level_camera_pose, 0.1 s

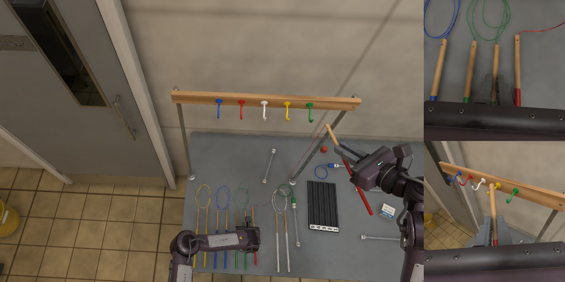R 337 694 330, -49 44 75, 84 0 55, 9. L 171 1516 298, 2 83 56, 100 0 -4, 9. Base. Camera 1533, 0 89 45, 100 0 0
R584673333451544575584500555009 L543879325502583556600500496009 B500500500

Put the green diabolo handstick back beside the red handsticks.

R584673333451544575584500555000 L543879325502583556600500496028
